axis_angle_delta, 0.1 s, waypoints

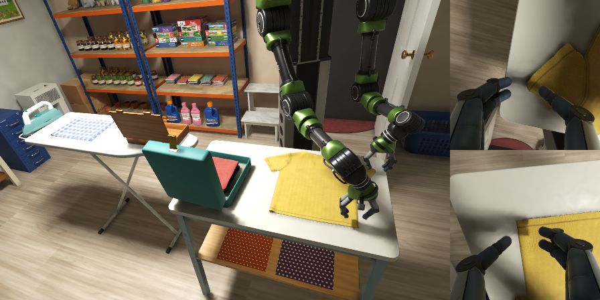R 696 -88 52, -1 -2 -100, -44 -90 2, 44, tips 0 -31 146, 12 30 147, -12 30 147. L 459 136 33, 1 2 -100, -30 -95 -3, 44, tips 0 31 145, 12 -30 147, -12 -30 147. Base. Camera 1285 -537 846, -81 2 -58, 11 99 -12

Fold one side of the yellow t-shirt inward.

right position: 0.0 0.1 -0.4; rotation: 0.59 -0.81 -0.05 0.1; gripper: 4.4; thumb: 0.0 0.0 0.0; index: 0.0 -0.1 -0.1; middle: 0.0 -0.1 0.0
left position: 0.0 -0.1 -0.2; rotation: -0.18 0.00 0.98 0.6; gripper: 4.3; thumb: 0.0 -0.1 0.0; index: 0.0 0.1 0.0; middle: 0.0 0.1 0.0
base: 0.0 0.0 0.0
